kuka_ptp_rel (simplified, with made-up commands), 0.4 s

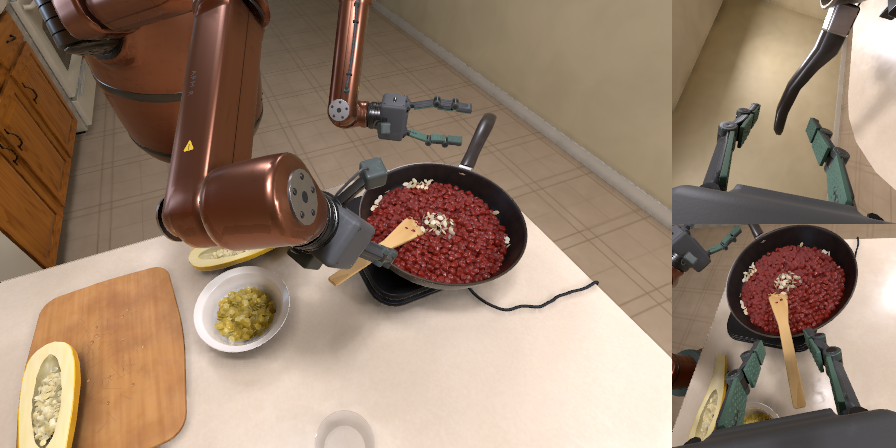R joints 112 22 136 81 85 97 40, 665 -374 1122, 18 58 -79, 94 -34 -4, 64. L joints 109 14 -129 93 -155 91 -125, 727 74 1071, 98 19 0, 0 2 -100, 76. Torso joints 463. Camera 760 -699 1548, -27 60 -75, 92 40 -1

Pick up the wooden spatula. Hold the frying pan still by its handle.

R: PTP_REL {A1 -2.61, A2 -0.88, A3 0.50, A4 0.36, A5 2.18, A6 -0.76, A7 -1.60}
R: GRIP(45.9)
L: PTP_REL {A1 -2.01, A2 0.80, A3 0.18, A4 -6.17, A5 -1.91, A6 -4.27, A7 -2.60}
L: GRIP(58.0)
